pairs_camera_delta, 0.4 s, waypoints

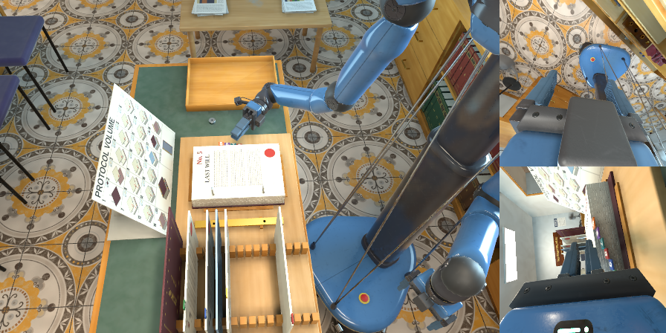R -48 -111 1291, -57 72 -39, -2 47 88, 15. L 410 337 907, -1 56 83, -48 -73 49, 94. Base. Camera 1105, 1 -56 -83

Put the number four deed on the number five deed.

R: position x=-1 y=+33 z=-111 rotation rx=+12.3 ry=-20.7 rz=-3.6 | L: position x=+0 y=+0 z=+0 | base forward=+0 left=+0 turn_left=+0.0
